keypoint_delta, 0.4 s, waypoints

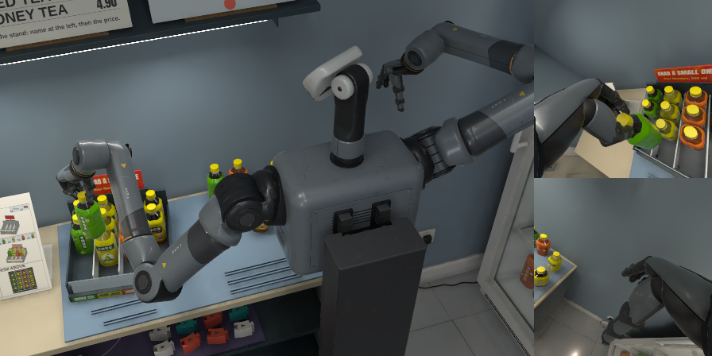R 314 979 1448, 0 100 0, -28 0 96, 96, tips 17 -13 122, 29 106 123, 6 107 125, -18 107 121. L -528 1135 1239, 1 100 0, 84 -1 -55, 20, tips 16 -27 123, 25 -63 125, 6 -64 125, -14 -43 56. Camera 1476, -2 66 75, 100 3 0

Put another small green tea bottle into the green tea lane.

R500500500t500500500 L437540519488501521506500479t502482495i499509497m500508497r500501501
